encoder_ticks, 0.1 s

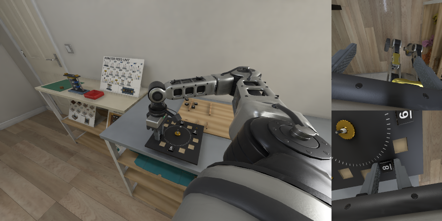R joints 95 76 -100 123 88 -85 28, 351 -309 54, 0 0 -100, -32 95 0, 28. L joints 136 58 -101 103 121 -112 49, 360 280 317, 0 0 -100, 0 -100 0, 110. Torso joints 374. Base. Head -49 34. Camera 98 -66 425, 54 -62 -57, -75 -66 0
3124,2912,908,3450,3046,1085,2371,28,3599,2713,897,3222,3423,776,2600,110,374,0,0,2048,1493,2440

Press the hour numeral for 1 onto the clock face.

3130,2913,913,3451,3052,1078,2370,36,3599,2713,897,3223,3423,776,2600,110,374,0,0,2048,1493,2440
